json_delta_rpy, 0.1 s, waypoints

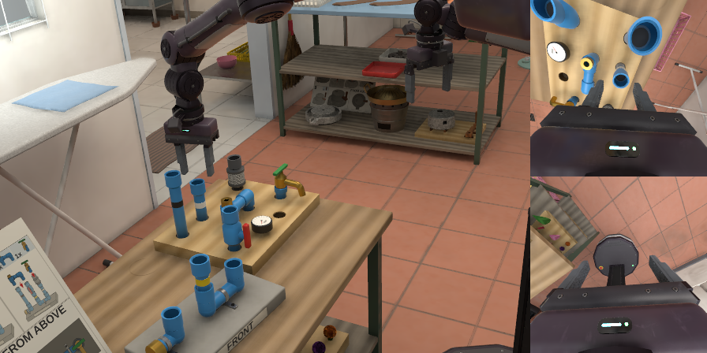R 373 -58 1014, 0 0 -100, 0 -100 0, 110. L 468 554 957, -1 0 -100, 75 66 0, 54. Base. Camera -760 1041 1588, 79 -42 -45, -51 -86 -8

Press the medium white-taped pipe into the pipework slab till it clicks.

{"right": {"position": {"x": -1.3, "y": 0.9, "z": 0.4}, "rotation": {"roll": 0.1, "pitch": -0.1, "yaw": 0.0}}, "left": {"position": {"x": 2.4, "y": 1.7, "z": -3.8}, "rotation": {"roll": 0.0, "pitch": -0.4, "yaw": -1.0}}, "base": {"forward": 0.0, "left": 0.1, "turn_left": 0.0}}
